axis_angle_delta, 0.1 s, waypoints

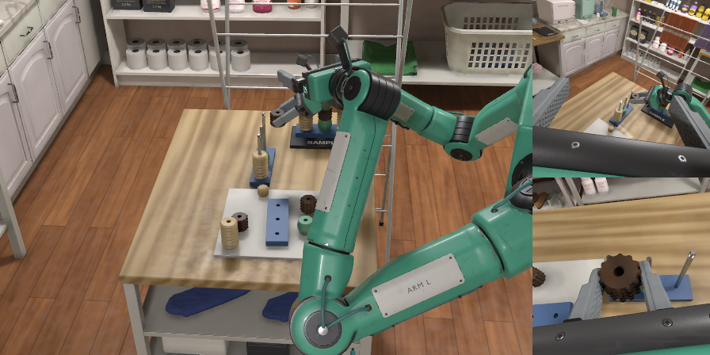R 741 -258 186, 75 33 -58, 41 -91 -1, 38. L 523 105 536, 71 -67 -20, -68 -73 2, 110. Base. Camera 136 1229 1135, 32 -75 -58, -93 -38 -3

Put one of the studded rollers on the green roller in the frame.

right position: 2.8 -0.8 -0.3; gripper: 2.9
left position: 0.0 0.1 0.0
base: 0.0 0.0 0.0
